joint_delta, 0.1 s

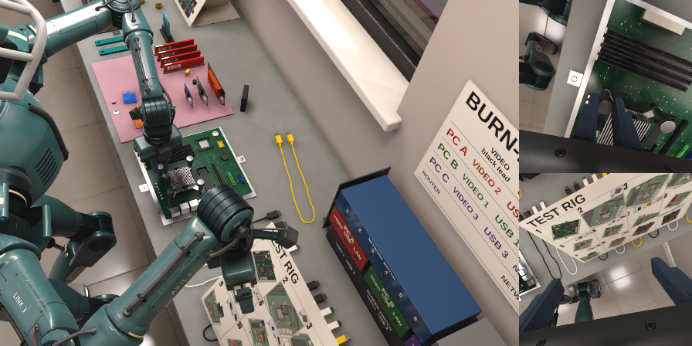R joints 121 65 -86 89 98 -113 28, 446 -401 362, 18 -1 -98, -4 -100 0, 110. L joints 95 28 -107 116 88 -75 -166, 367 71 64, 0 0 -100, 96 29 0, 17. Torso joints 319. Base. Camera 296 -757 1170, 23 55 -80, 96 -25 11

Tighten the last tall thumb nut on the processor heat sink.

R500499500499500500500500 L498501501499499499562483 B500500500
